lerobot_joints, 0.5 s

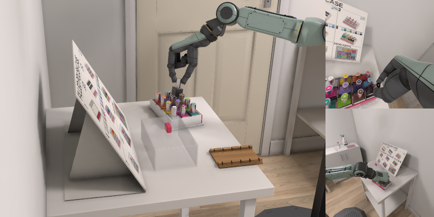R joints 36 -10 108 18 -59 -4, 484 -184 105, 18 19 -96, 85 -52 6, 4, tips 19 39 149, 21 70 150, 8 54 76, -14 51 68. Torso joints 798. Base. Camera 865 1152 632, -22 -88 -42, -97 23 2
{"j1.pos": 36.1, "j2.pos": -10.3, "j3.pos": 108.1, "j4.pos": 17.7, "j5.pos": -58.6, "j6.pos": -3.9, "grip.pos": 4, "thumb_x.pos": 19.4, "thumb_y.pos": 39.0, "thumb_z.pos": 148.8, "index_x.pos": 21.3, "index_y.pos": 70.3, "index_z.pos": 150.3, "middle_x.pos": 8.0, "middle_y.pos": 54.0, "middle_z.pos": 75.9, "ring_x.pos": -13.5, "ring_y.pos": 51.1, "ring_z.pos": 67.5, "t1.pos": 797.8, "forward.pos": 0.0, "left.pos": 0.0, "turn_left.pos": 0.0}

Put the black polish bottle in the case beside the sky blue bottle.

{"j1.pos": 35.1, "j2.pos": -9.8, "j3.pos": 106.8, "j4.pos": 14.8, "j5.pos": -58.4, "j6.pos": -3.3, "grip.pos": 0, "thumb_x.pos": 20.4, "thumb_y.pos": 48.0, "thumb_z.pos": 146.1, "index_x.pos": 22.8, "index_y.pos": 62.0, "index_z.pos": 148.1, "middle_x.pos": 8.0, "middle_y.pos": 54.0, "middle_z.pos": 75.7, "ring_x.pos": -13.5, "ring_y.pos": 51.1, "ring_z.pos": 67.5, "t1.pos": 797.8, "forward.pos": -0.2, "left.pos": 0.0, "turn_left.pos": 0.0}
